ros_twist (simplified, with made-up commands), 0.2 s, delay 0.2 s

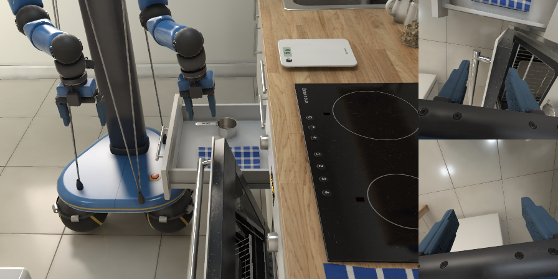R 457 62 374, 0 0 -100, 0 100 0, 94. L 405 390 363, -1 11 -99, 0 99 11, 54. Camera 1465 485 1115, -78 -6 -63, -4 100 -4

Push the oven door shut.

right_twist: {linear: {x: -0.001, y: 0.000, z: 0.000}, angular: {x: 0.00, y: 0.00, z: 0.00}}
right_gripper: {position: 0.094}
left_twist: {linear: {x: 0.178, y: -0.090, z: -0.073}, angular: {x: 0.19, y: 0.00, z: -0.04}}
left_gripper: {position: 0.000}
